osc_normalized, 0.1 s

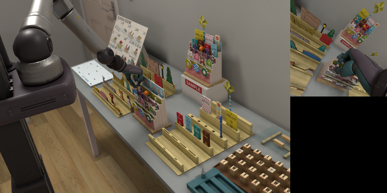R 457 295 166, 6 1 -100, 99 9 6, 0, tips 15 37 124, 16 57 126, 7 44 66, -10 41 59, -22 40 53. Base. Camera 81 -1037 917, 25 82 -51, 92 -36 -13

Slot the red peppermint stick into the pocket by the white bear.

[-0.005, -0.001, 0.023, 0.000, 0.000, 0.000, 0.90, 0.000, -0.022, 0.001, -0.003, 0.018, 0.001, 0.000, 0.000, 0.007, 0.000, 0.000, 0.007, 0.000, 0.000, 0.000, 0.000, 0.000, 0.000]
